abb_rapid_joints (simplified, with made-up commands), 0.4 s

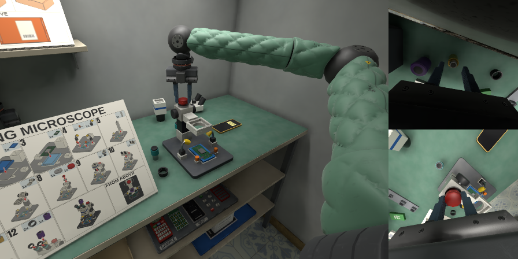R joints 117 63 -105 107 103 -95 82, 722 -404 1019, 0 0 -100, -63 -78 0, 37. L joints 95 29 -95 69 -85 89 -135, 980 182 891, 0 0 -100, 9 -100 0, 43. Torso joints 514. Base. Camera 137 -53 1296, 70 -49 -52, -57 -82 0
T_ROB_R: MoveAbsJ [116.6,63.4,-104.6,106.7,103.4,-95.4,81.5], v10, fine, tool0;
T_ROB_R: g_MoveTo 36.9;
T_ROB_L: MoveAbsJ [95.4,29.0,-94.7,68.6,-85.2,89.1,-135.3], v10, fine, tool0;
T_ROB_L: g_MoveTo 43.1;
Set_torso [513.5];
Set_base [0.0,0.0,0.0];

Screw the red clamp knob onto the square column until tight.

T_ROB_R: MoveAbsJ [118.4,63.1,-107.1,106.6,104.0,-94.4,131.2], v30, fine, tool0;
T_ROB_R: g_MoveTo 26.4;
